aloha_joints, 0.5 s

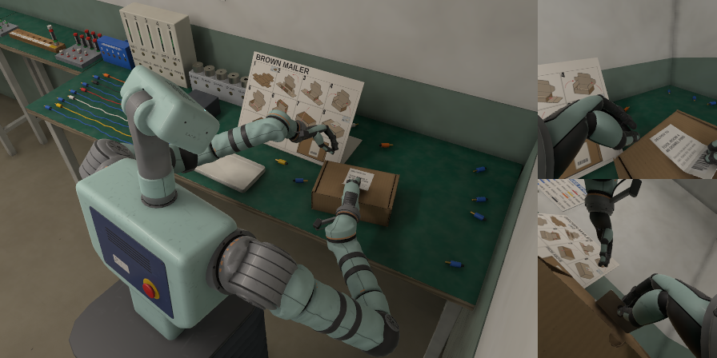R joints 30 44 -45 105 -45 -39 111, 573 -135 101, 80 27 -54, 51 17 84, 0, tips 13 37 103, 17 43 104, 3 43 105. L joints 56 21 -35 87 47 -65 86, 626 -26 155, 15 -63 -76, -99 -7 -14, 4, tips 13 -31 104, 18 -47 105, 4 -48 105. Torso joints 237. Base. Camera -262 -565 1037, 53 48 -70, 63 -77 -5
[0.985, 0.375, -0.604, 1.511, 0.813, -1.129, 1.501, 0.04, 0.013, -0.031, 0.104, 0.018, -0.047, 0.105, 0.004, -0.048, 0.105, 0.525, 0.773, -0.794, 1.840, -0.785, -0.676, 1.929, 0.00, 0.013, 0.037, 0.103, 0.017, 0.043, 0.104, 0.003, 0.043, 0.105, 0.237, 0.000, 0.000, 0.000]

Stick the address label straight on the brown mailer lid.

[1.078, 0.134, -0.692, 1.130, 0.589, -0.891, 1.488, 0.05, 0.013, -0.031, 0.105, 0.018, -0.048, 0.105, 0.003, -0.048, 0.105, 0.522, 0.762, -0.792, 1.850, -0.755, -0.711, 1.906, 0.00, 0.016, 0.063, 0.088, 0.016, 0.019, 0.088, 0.005, 0.028, 0.095, 0.236, 0.000, 0.000, 0.000]
